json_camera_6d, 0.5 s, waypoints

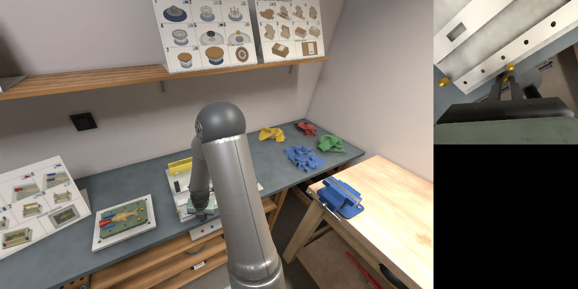R -65 337 769, 0 80 60, 100 4 -5, 18. Base. Camera 1604, 0 -80 -60
{"arm": {"position": [-0.065, 0.337, 0.769], "rotation": [0.063, -0.599, 0.798, 0.998, 0.037, -0.051], "gripper": 0.018}, "base": [0.000, 0.000, 0.000]}

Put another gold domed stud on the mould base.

{"arm": {"position": [-0.066, 0.328, 0.762], "rotation": [0.054, -0.599, 0.799, 0.999, 0.032, -0.044], "gripper": 0.013}, "base": [0.000, 0.000, 0.000]}
